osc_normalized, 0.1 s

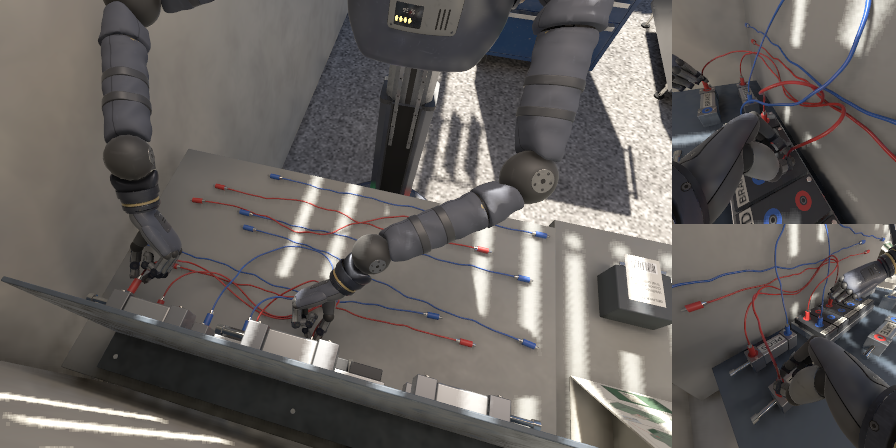R 622 -410 192, 75 -38 -54, 1 83 -56, 0, tips 15 36 124, 16 56 126, 7 43 74, -10 40 66, -21 39 59. L 628 -89 66, 77 8 -64, 3 99 15, 0, tips 15 -36 125, 16 -54 126, 7 -43 74, -10 -40 66, -22 -39 59. Base. Camera 780 11 848, -46 -13 -88, -24 97 -1

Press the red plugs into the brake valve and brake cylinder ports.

[0.011, -0.002, 0.005, -0.001, 0.010, 0.008, 1.00, -0.004, 0.008, -0.006, 0.000, -0.008, -0.006, 0.000, 0.000, 0.000, 0.000, -0.006, -0.006, 0.000, 0.000, 0.000, 0.011, -0.001, -0.002, 0.000, 0.001, -0.020, 1.00, 0.002, -0.012, -0.007, 0.001, 0.012, -0.002, 0.000, 0.000, 0.000, 0.000, 0.000, 0.000, 0.000, 0.000, 0.000, -0.002, 0.000, -0.002]
